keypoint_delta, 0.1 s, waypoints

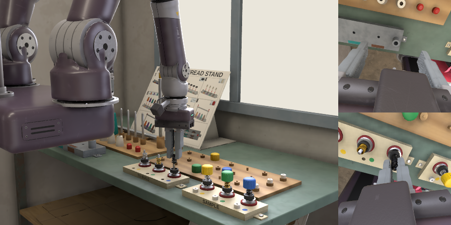R 12 305 1124, -1 100 0, 94 1 -34, 13. L -232 195 1446, 0 100 0, 64 0 -76, 94. Base. Camera 385, 0 17 99, 100 1 0

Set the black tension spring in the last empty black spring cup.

R500520500504500498496500502 L500500500 B500500500
